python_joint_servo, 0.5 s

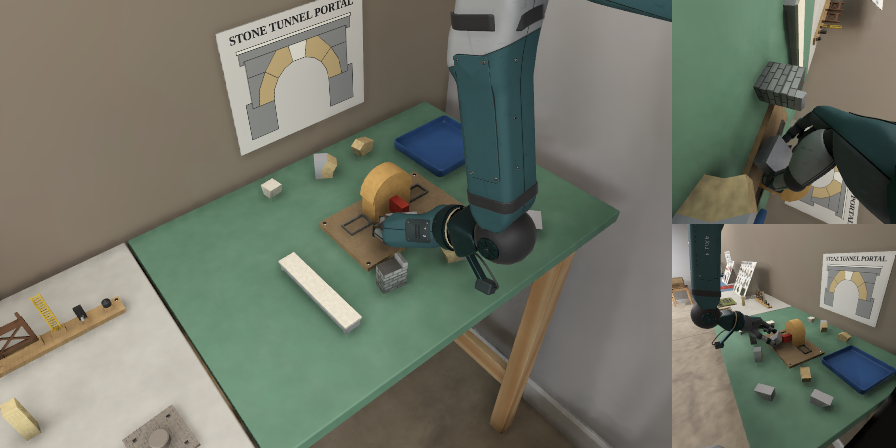R joints 33 79 116 -77 -67, 447 -286 38, 20 -79 -57, 97 24 0, 34, tips 15 14 125, 15 84 126, 6 43 74. Torso joints 869. Base. Camera 360 356 655, 22 -69 -69, -97 -25 -5
arm.servo_j([0.584, 1.371, 2.028, -1.352, -1.171])
arm.gripper.move(0.034)
arm.move_thumb(0.015, 0.014, 0.125)
arm.move_index(0.015, 0.084, 0.126)
arm.move_middle(0.006, 0.043, 0.074)
torso.move(0.869)
base.move(0.000, 0.000, 0.000)

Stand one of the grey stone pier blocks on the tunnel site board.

arm.servo_j([0.582, 1.372, 2.028, -1.352, -1.169])
arm.gripper.move(0.030)
arm.move_thumb(0.015, 0.018, 0.125)
arm.move_index(0.015, 0.081, 0.126)
arm.move_middle(0.006, 0.043, 0.073)
